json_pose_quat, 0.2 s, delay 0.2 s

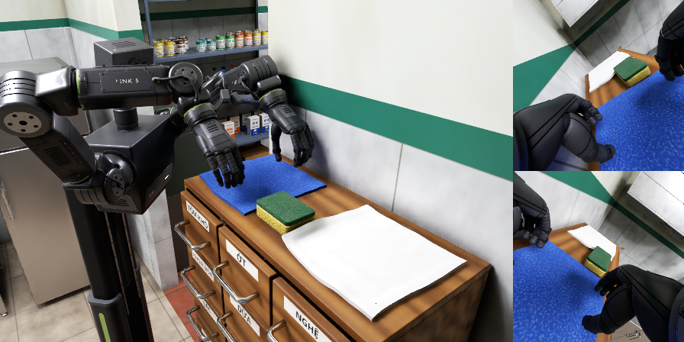R 446 -310 40, 14 6 -99, 67 -74 5, 42, tips 13 12 104, 18 66 105, 3 67 105, -10 67 102, -23 69 91. L 549 -217 41, 4 -12 -99, -80 60 -10, 42, tips 13 -12 105, 17 -67 105, 4 -67 105, -10 -67 102, -23 -69 92. Camera 636 -974 382, -18 88 -44, 98 19 -2
{"right": {"position": [0.446, -0.310, 0.040], "rotation": [0.003, -0.929, -0.362, -0.075], "gripper": 0.042, "thumb": [0.013, 0.012, 0.104], "index": [0.018, 0.066, 0.105], "middle": [0.003, 0.067, 0.105], "ring": [-0.010, 0.067, 0.102], "little": [-0.023, 0.069, 0.091]}, "left": {"position": [0.549, -0.217, 0.041], "rotation": [0.007, 0.446, -0.893, 0.061], "gripper": 0.042, "thumb": [0.013, -0.012, 0.105], "index": [0.017, -0.067, 0.105], "middle": [0.004, -0.067, 0.105], "ring": [-0.010, -0.067, 0.102], "little": [-0.023, -0.069, 0.092]}}

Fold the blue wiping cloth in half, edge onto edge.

{"right": {"position": [0.445, -0.311, 0.037], "index": [0.017, 0.066, 0.105], "middle": [0.004, 0.067, 0.105]}, "left": {"position": [0.547, -0.217, 0.037], "rotation": [0.008, 0.446, -0.893, 0.059], "thumb": [0.013, -0.012, 0.104], "index": [0.017, -0.066, 0.105]}}
